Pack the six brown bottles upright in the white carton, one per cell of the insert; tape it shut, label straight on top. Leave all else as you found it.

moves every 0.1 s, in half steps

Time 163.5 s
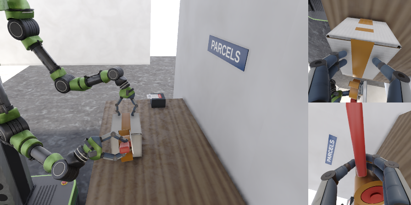C526 R472627413598498521512589455016t500485644i512518646m488518646e347630437 L460645510497590457599510514060t500539645i512462647m488462647e362617548

R502606462532502505500
R501598487523502504500 Lt500502501
R500582507t500524488m500478491
R497566521510500503500
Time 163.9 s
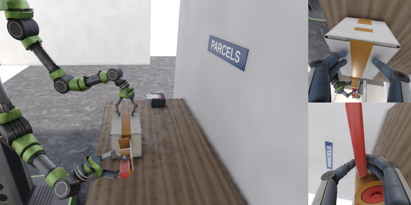C526 R473646407598496519509595472016t500486644i512518646m488519646e354627432 L460646510499590457599508514058t500537645i512462647m488462647e362617548

R498540520
Lt500503502
Lt500504502
hold
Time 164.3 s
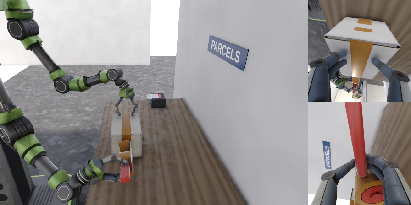C526 R473651409598497519508596473016t500486644i512518646m488519646e355627432 L460646510499590457599508514058t500537645i512462647m488462647e361617548

Lt500505501
R499498502503500499500
hold
Lt500505501
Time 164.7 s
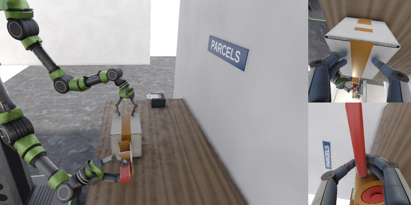C526 R473651409598497519508596474016t500486644i512518646m488519646e355627432 L460645510499590457599507514058t500538646i512462647m488462647e361617548

R499496502504500500500 Lt500506501
hold
hold
hold
Rt500523489i500477489 Lt500507501
